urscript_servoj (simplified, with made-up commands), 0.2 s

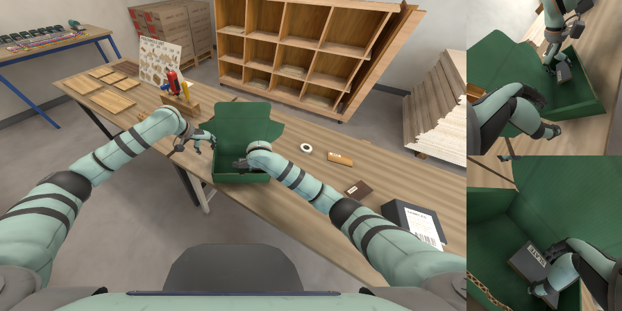R joints 37 22 -44 98 41 -100 86, 493 -70 55, 0 -1 -100, 100 0 0, 52, tips 12 8 105, 17 72 106, 3 73 105. L joints 48 43 -42 97 91 -77 10, 499 109 136, 0 0 -100, -50 87 0, 44, tips 12 -11 105, 17 -67 105, 4 -68 105. Torso joints 335. Base. Head 0 49. Camera 94 1 609, 62 0 -78, 0 -100 0
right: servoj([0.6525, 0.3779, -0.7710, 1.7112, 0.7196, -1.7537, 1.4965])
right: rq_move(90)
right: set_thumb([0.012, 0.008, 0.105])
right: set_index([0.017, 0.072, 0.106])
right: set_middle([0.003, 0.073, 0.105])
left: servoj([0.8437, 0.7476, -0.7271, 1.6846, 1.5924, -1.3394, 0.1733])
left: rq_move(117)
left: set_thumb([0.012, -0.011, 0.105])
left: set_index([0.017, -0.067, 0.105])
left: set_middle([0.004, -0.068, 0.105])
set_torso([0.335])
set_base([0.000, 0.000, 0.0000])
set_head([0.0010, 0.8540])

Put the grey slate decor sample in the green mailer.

right: servoj([0.6305, 0.3815, -0.8173, 1.6436, 0.6421, -1.6261, 1.4769])
right: rq_move(137)
right: set_thumb([0.014, 0.038, 0.098])
right: set_index([0.017, 0.052, 0.104])
right: set_middle([0.003, 0.063, 0.103])
left: servoj([0.8432, 0.7468, -0.7273, 1.6831, 1.5920, -1.3388, 0.1717])
left: rq_move(118)
left: set_middle([0.004, -0.068, 0.106])
set_base([0.000, 0.000, 0.0002])
